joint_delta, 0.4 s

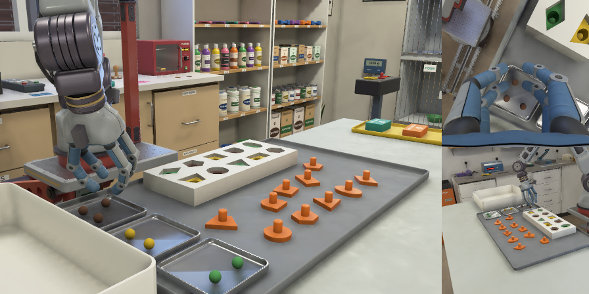R joints 33 21 119 11 58 -70, 647 -175 56, -16 31 -94, 87 49 1, 23, tips 18 -19 147, 18 19 146, -18 20 147, -18 -20 146. Torso joints 356. Base. Camera 1270 -583 318, -64 72 -27, 74 67 1

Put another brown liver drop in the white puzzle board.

R500503502496492501501t500500500i500500501m500500500r500500500 B500500500
